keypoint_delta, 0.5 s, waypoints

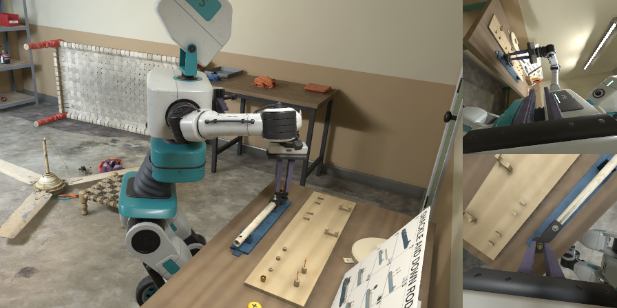R 217 631 1241, 0 100 0, -100 0 -7, 21. L 3 462 1540, 22 0 -97, -1 -100 0, 24. Base. Camera 701, 2 38 92, 100 -6 0

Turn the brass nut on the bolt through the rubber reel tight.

R501500500473500535524500465 L500500500 B500500500
